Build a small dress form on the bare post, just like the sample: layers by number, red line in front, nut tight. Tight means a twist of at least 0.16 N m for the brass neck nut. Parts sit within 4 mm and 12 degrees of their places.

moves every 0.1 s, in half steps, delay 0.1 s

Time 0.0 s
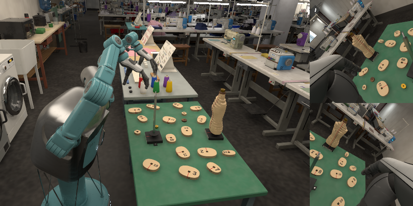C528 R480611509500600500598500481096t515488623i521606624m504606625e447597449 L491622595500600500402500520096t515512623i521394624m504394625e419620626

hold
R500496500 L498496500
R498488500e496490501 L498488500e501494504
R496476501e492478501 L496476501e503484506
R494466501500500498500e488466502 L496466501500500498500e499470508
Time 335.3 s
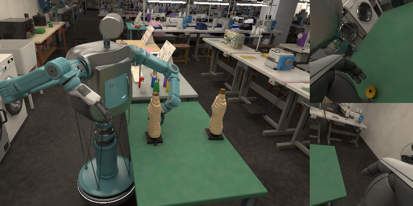C528 R449614437517595525583500444096t515489623i521603625m504604625e358602456 L511711574500600500598500481045t515483624i524423625m506423625e534635630

L500530500t500497500i500503500m500502500
L500526500t500495500i500505500m500505500
L500520500i500505500
L500512500t500498500i500501500m500501500
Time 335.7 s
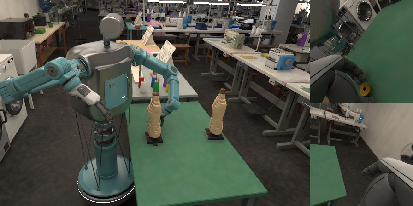C528 R449614437517595525583500444096t515489623i521603625m504604625e358602456 L511716574499600500598500481037t515479624i524427625m506426625e533637628

L500504500t501491498i500504499m500504499
Lt501484497i499507499m500507498
Lt502477494i499511498m500510497
Lt501481495i499510498m500509498
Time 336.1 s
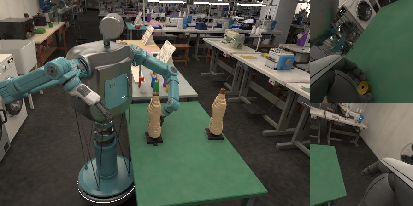C528 R449614437517595525583500444096t515489623i521603625m504604625e358602456 L511716574500600500598500481022t516468622i523431625m506431624e533637628

Li499511498m499509498
Lm499510498
Lt501485495i499511498
Lt501483495m500510497
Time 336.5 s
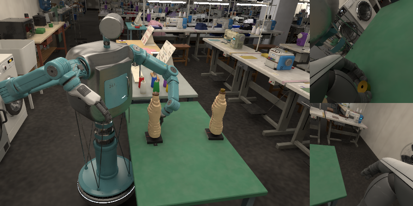C528 R449614437517595525583500444096t515489623i521603625m504604625e358602456 L511716574499600500598501481020t516468623i524433625m506433624e533637628

Lt501482494i499511497
L502498500
L502478500
L500452498t501485495i498508498m500509497
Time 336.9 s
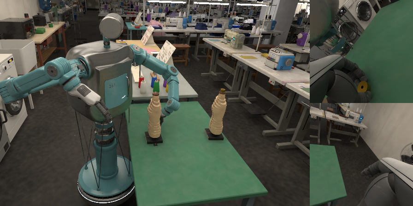C528 R449614437517595525583500444096t515489623i521603625m504604625e358602456 L511715574499600500598500480019t516468623i525435625m506433625e533637629

L500426498t501488497i498506499m500507498e516462514
L502410500500498500500t501487496m500508497e518454516
L504410501502490500500t501485495i498508498m500509497
L504418499502482500500t501482494i499509497m500510496
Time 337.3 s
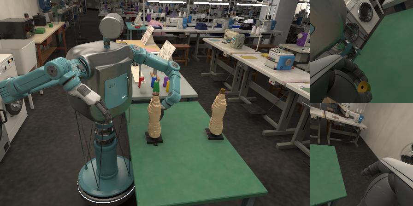C528 R449614437517595525583500444096t515489623i521603625m504604625e358602456 L512698574500600500599500483020t516469623i524434625m506433625e536628633

L504434499500472500500t502481494i499510497
L504444499500464500500
L504448499500460502500
L504450499500460502500
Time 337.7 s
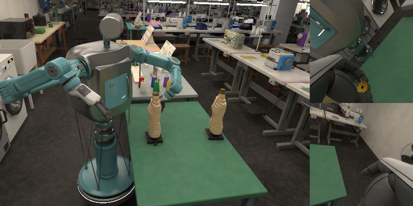C528 R449614437517595525583500444096t515489623i521603625m504604625e358602456 L513685573500600500600500507019t516468623i524435625m506433625e536623640

L504450499500460500500
L506450499500460500500
L506448497500462500500
L506450497500462500500
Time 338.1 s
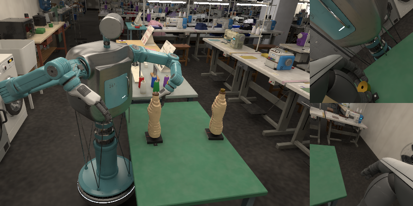C528 R449614437517595525583500444096t515489623i521603625m504604625e358602456 L514674573500600500594500535019t516468623i524435625m506433625e535618648

L506450497500460500500
L506450497500460502500
L509448495500460502500
L509450495500460500500e491470527
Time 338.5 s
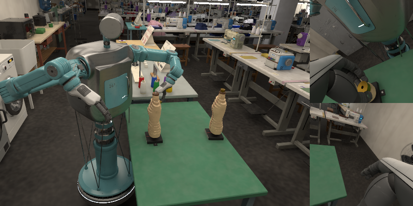C528 R449614437517595525583500444096t515489623i521603625m504604625e358602456 L515664572500600500580500560019t516468623i524435625m506433625e533613655

L509450493500462500500
L507450493500462500500
L509450491500460500500
L509452489500460500500
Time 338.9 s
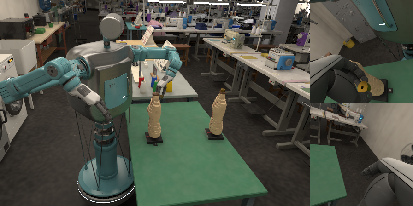C528 R449614437517595525583500444096t515489623i521603625m504604625e358602456 L517653571500600500559500580019t516468623i524435625m506433625e531608659

L510452485500460500500
L510452483498460500500
L511456479500460500500
L511460473500462500500
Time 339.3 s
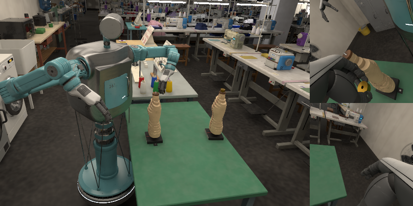C528 R449614437517595525583500444096t515489623i521603625m504604625e358602456 L519643567500600500534500594019t516468623i524435625m506433625e531604660

L508468465500462500500
L505476458500460500500
L500486454500460500500
L494492451498460500500e524490453
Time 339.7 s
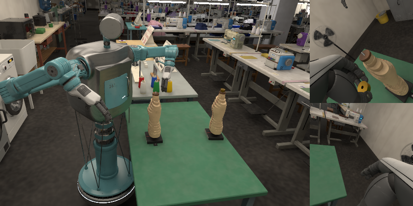C528 R449614437517595525583500444096t515489623i521603625m504604625e358602456 L520638559500600500506500600019t516468623i524435625m506433625e535603653

L488490452498460500500
L483482458500460500500
L482470465500460500500
L483462474498460500500
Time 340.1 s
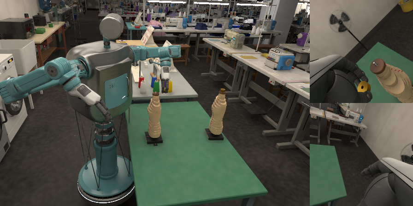C528 R449614437517595525583500444096t515489623i521603625m504604625e358602456 L517635550500600500478500597019t516468623i524435625m506433625e540600641

L486462482498464500500
L489466489500472500500
L493480495500484500500
L498492498
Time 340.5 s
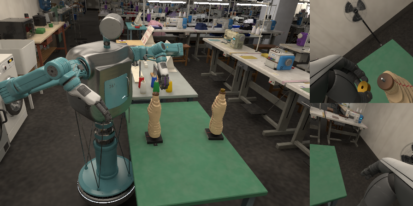C528 R449614437517595525583500444096t515489623i521603625m504604625e358602456 L515628547500600499458501591019t516468623i524435625m506433625e541595632

hold
hold
hold
L481502492
L462504483
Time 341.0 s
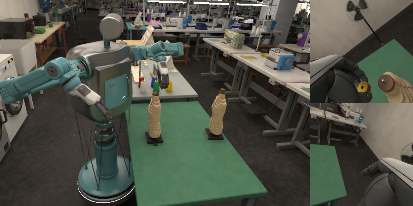C528 R449614437517595525583500444096t515489623i521603625m504604625e358602456 L515628547500600499458501591019t516468623i524435625m506433625e542595631

L458504481502500500500
L466506484
L477512489
L489516495t501484494i498508497m500509497
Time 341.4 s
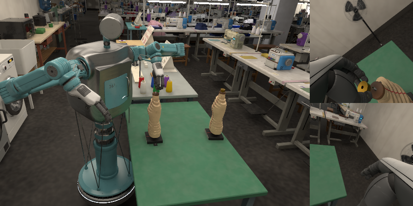C528 R449614437517595525583500444096t515489623i521603625m504604625e358602456 L507629544500600500458500591019t516468623i524435625m506433625e542594622

L496518498t501488496i498506498m501507498
L498518500
L498516500
L500512500e501500506
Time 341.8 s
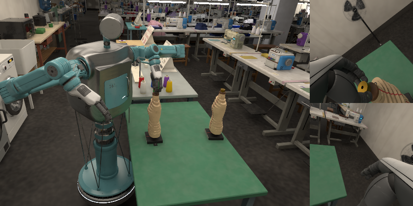C528 R449614437517595525583500444096t515489623i521603625m504604625e358602456 L506633543500600500458500591020t516469623i524434625m507433625e543596622

hold
L500504502t501485495i498508498m499508497
Lt501483494i498509498m499509497
Lt501481493i498510497m499510496
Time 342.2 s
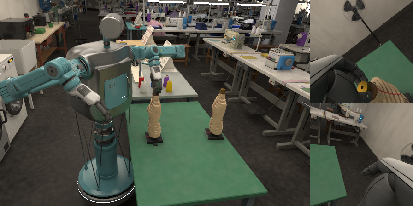C528 R449614437517595525583500444096t515489623i521603625m504604625e358602456 L506634543500600500458500591019t516468623i523434625m506433625e543595622

hold
L502502502500506500500t501483494i499509498
L502500502500516500500t501484495m500509497
L502498502500534500500
L502500500500556500500t500485495i498508497
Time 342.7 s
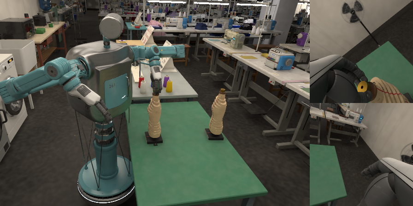C528 R449614437517595525583500444096t515489623i521603625m504604625e358602456 L506633543500600500466500594019t517468623i524434625m506433624e542596625

L500500500500578500500m500508497
L500500502502594502500i498507498
L500500500500602502500
L500500500498604500500
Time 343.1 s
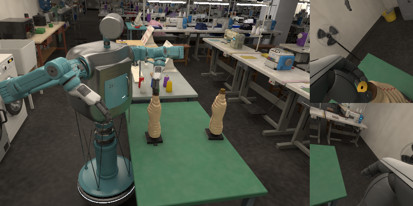C528 R449614437517595525583500444096t515489623i521603625m504604625e358602456 L506633543500600501522499597019t516468623i523434625m506433625e542601630

L498500500498604500500
L498500500500606500500
L498500500500606500500
L496500499500606500500e497506409
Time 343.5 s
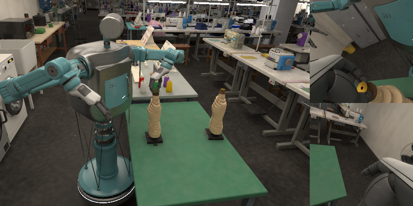C528 R449614437517595525583500444096t515489623i521603625m504604625e358602456 L507634543500600500583500556019t516469623i522435625m506434624e543606619

L496500499500606498500
L494498499500606498500t499485495i500505499m501506498
L494498499500606498500e483476409
L494500499500606498500e482440421
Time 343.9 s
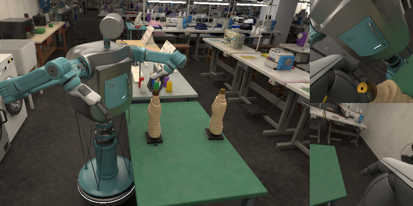C528 R449614437517595525583500444096t515489623i521603625m504604625e358602456 L507634543499600499599501485020t517471624i522437625m506435624e540605600

L494498499500600498500e478422433
L494498499502590498500e475428444
L494498501502572498500e476442455
L494498501500550498500e481456471
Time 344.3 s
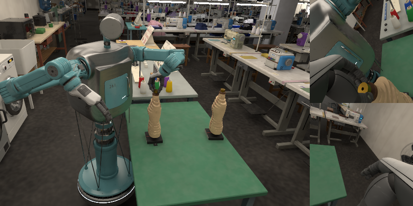C528 R449614437517595525583500444096t515489623i521603625m504604625e358602456 L507634543499600500568501427020t517471624i523437625m507435624e536591589

L494498503500528498500t497483495i500502499m499503499e488468484
L494498503500512498500
hold
Lt497482494m500504499
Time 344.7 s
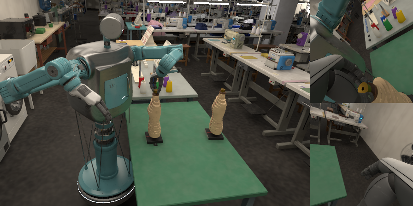C528 R449614437517595525583500444096t515489623i521603625m504604625e358602456 L507634543499600500555500416020t518471624i523437625m506435624e535587587

Li499503499
Lt497487496i499502499m500503499
L496500501t499496499i500501500m500501500
L498500500502500498500t500501500i500499500m500499500e496486499
L500500500500496498500t500501500i500499500m500498500e496478501
L500500500500490498500t500501500i500498500m500498500e499484506
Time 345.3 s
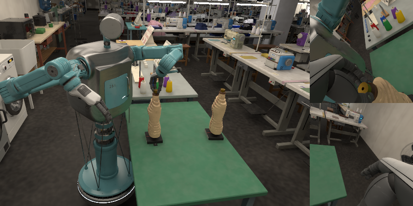C528 R449614437517595525583500444096t515489623i521603625m504604625e358602456 L507634543499600500555501416022t518473624i523436625m507435625e534585587

L500500500500478498500t499502500i500497500m500497500
L500500500500464498500t499505500i500495500m500495500
L502500500500444498500t498506500i500494500e514498534
L502500502500426500500t498504500m500496500
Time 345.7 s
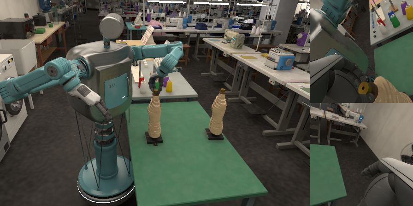C528 R449614437517595525583500444096t515489623i521603625m504604625e358602456 L507634542500600500570500429030t518476624i523431625m507430624e536585592

L502500500500408500500i500497501m500498501
L500500500500396500500
L500500500500390500500t499500500e518496595
L500498502500390500500e511482604
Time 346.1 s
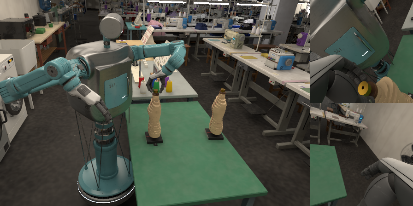C528 R449614437517595525583500444096t515489623i521603625m504604625e358602456 L507634542501600500599499489036t516479624i523427626m507427625e540585608

L500498502500390502500
L502500500498390500500e492470598
L502500500498392500500
L500498500498398500500e474444563
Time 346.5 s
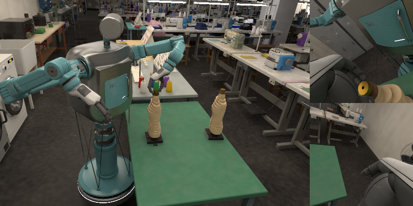C528 R449614437517595525583500444096t515489623i521603625m504604625e358602456 L507634543501600501577499563036t515479624i523427626m507428625e539579627

L498498500498410500500
L498498500498420500500
L498500500500426502500e461426505
L500500500500430502500e469442494
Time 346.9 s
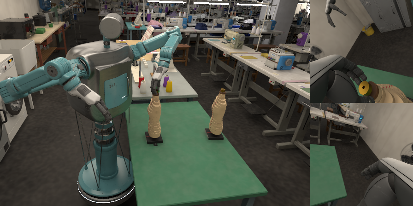C528 R449614437517595525583500444096t515489623i521603625m504604625e358602456 L507634543501600500525500597036t515479624i523427626m507428625e532564632

L500500502500430500500e487476488
L500500500500430500500e507504479
L500500498500420500500e513510459
L500500498500404500500
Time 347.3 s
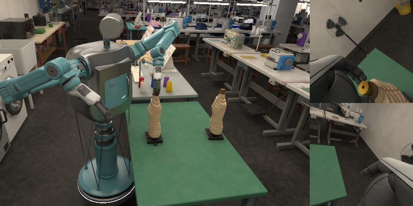C528 R449614437517595525583500444096t515489623i521603625m504604625e358602456 L507634543500600500475500597036t515479624i523427626m507428625e532562628

L500498498500392500500
L500498498500388498500
L500500500500388498500e450454383
L500500500500388498500
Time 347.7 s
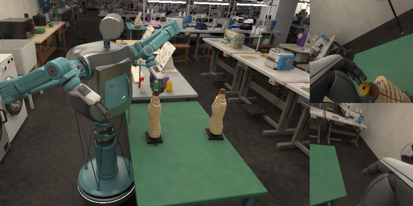C528 R449614437517595525583500444096t515489623i521603625m504604625e358602456 L507634543500600500415500553036t515479624i523427626m507428625e525554606

L500500500500388500500e448478401
L498500500502388500500
L498500500502388500500
L498502502502390500500e461502439
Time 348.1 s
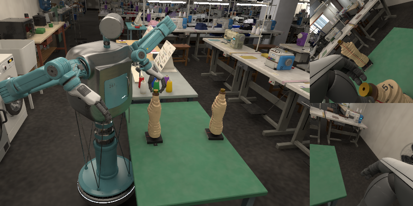C528 R449614437517595525583500444096t515489623i521603625m504604625e358601456 L507633543500600500403500476036t515479624i523427626m507428625e516552588

L500500500500390500500
L500500500502390500500e451486459
L500502502502398500500t500495501i500506500m500505500e416464459
L498498500500410498500t500490501e402460461
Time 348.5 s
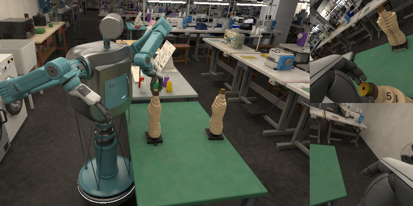C528 R449614437517595525583500444096t515489623i521603625m504604625e358602456 L507634543500600501450501414036t515479624i523428626m507428625e505549579

L498496498498430500500t500490500i500506500m500505500e425476470
L500498498498454502500t500498500i500506500m500505500e454490480
L502500500500476500500t500501499m500505500
L500500502500494500500t501494498i500502499m500502499
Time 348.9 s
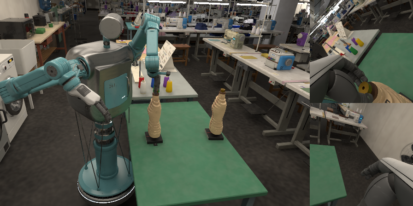C528 R449614437517595525583500444096t515489623i521603625m504604625e358602456 L507633542500600500492500400023t515473625i523435626m507434626e494546574

L498500500500510500500t501485496i500504498m500503498
L500500500500524500500t502479494i499506497m499506497e511500507
L500500502502542500500i499507498e528502516
L499500504502564502500i499508498m500507497e549506526
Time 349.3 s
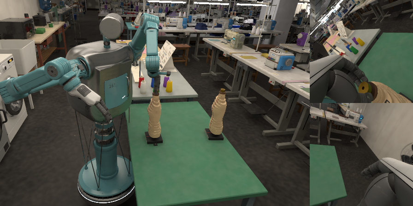C528 R449614437517595525583500444096t515489623i521603625m504604625e358602456 L507634542500600500482500402020t516470624i524436625m506435625e496546576

L499500504500584500500e566514535
L501500504500600500500e571520541
L502500502498608500500t500482494
L502500502498612500500
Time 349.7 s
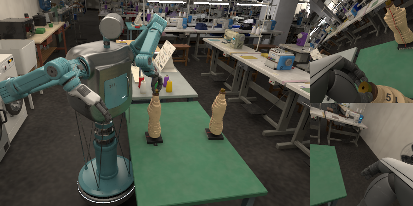C528 R449614437517595525583500444096t515489623i521603625m504604625e358602456 L507634542500600500428500430019t516471624i524436625m507436624e508548584

L502500502500614500500
L502500502500614500500e555510572
L504500501500612500500
L504500501500612500500
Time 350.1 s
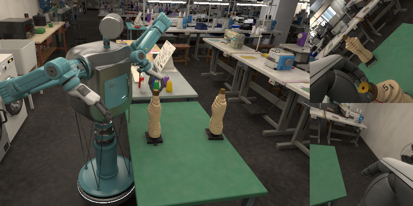C528 R449614437517595525583500444096t515489623i521603625m504604625e358602456 L507634542500600500400500504019t516471624i524436625m507436624e518549598

L502500500500612500500
L502500500498612500500
L504500501498610500500e548554617
L504500501498606500500
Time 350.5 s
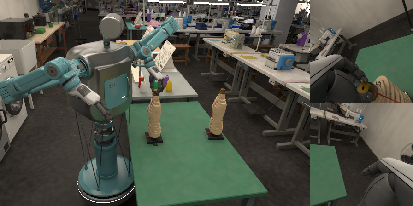C528 R449614437517595525583500444096t515489623i521603625m504604625e358602456 L507634543500600500433500574019t516471624i524437625m507436624e529558620

L502500500500598500500
L502500500500588500500
L502500500498582500500
L502500498498580500500e524556521
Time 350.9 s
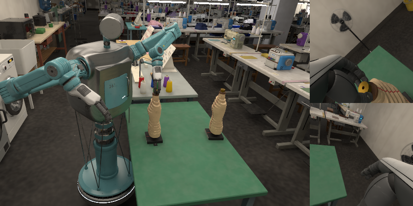C528 R449614437517595525583500444096t515489623i521603625m504604625e358602456 L507634543500600501493499600019t516470624i524436625m507435624e533567632

L502500498500582502500t499482495e531572506
L502500498500584502500
L502500500500590502500
L502500498500602500500
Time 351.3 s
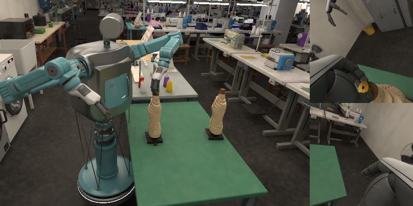C528 R449614437517595525583500444096t515489623i521603625m504604625e358602456 L507634543500600501550499587019t516470624i524436625m507435624e539581630

L500500498500610500500e518544424
L500500498498614502500
L500500498500614502500e502522404
L500500500500614502500
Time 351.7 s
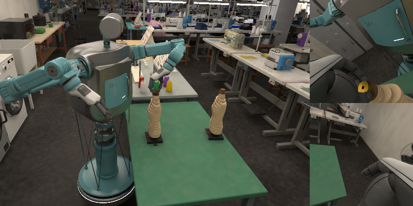C528 R449614437517595525583500444096t515489623i521603625m504604625e358602456 L507634543500600500596500527019t515469624i524435625m507434625e542588613

L498500500500614500500e485506399
L498500500500614500500
L498500500500604500500e474498416
L498500500500592500500e472480432
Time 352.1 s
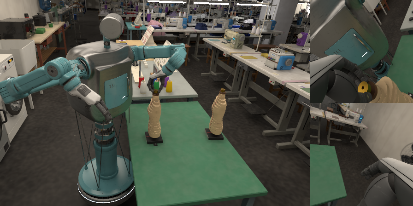C528 R449614437517595525583500444096t515489623i521603625m504604625e358602456 L507634542500600499587500450019t514470624i524436625m507434625e538590594

L498500502500570498500e476466455
L498498502500548498500e480466469
L498498502502526500500t502483495
L498500502502512500500e493486493
